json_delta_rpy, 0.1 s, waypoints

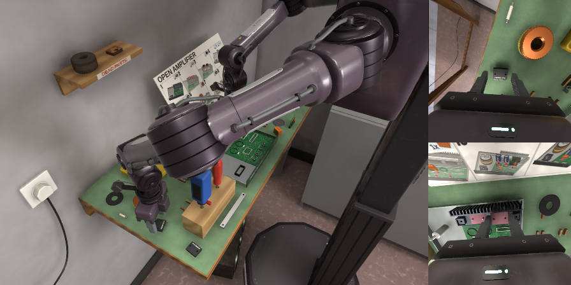R 426 -68 49, 0 -1 -100, -2 -100 1, 38. L 425 404 35, 0 -1 -100, 29 -96 1, 52. Base. Camera 33 731 804, 37 -62 -69, -86 -51 -1

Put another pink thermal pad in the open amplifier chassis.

{"right": {"position": {"x": -1.5, "y": -0.5, "z": -3.7}, "grip": 0.30}, "left": {"position": {"x": -0.2, "y": 0.5, "z": -0.5}}, "base": {"forward": 0.3, "left": 0.0, "turn_left": 0.0}}
